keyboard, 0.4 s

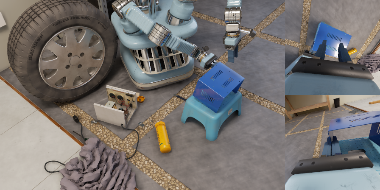R 394 1070 1243, 70 18 -69, -70 0 -72, 6. L 398 888 1128, 13 98 -12, -54 -3 -84, 40. Camera 1356, -4 71 71, 100 6 0

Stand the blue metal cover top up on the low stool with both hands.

R> a11 f17 w12 k6 l6 x6 L> d77 f1 w24 i5 q5 j7
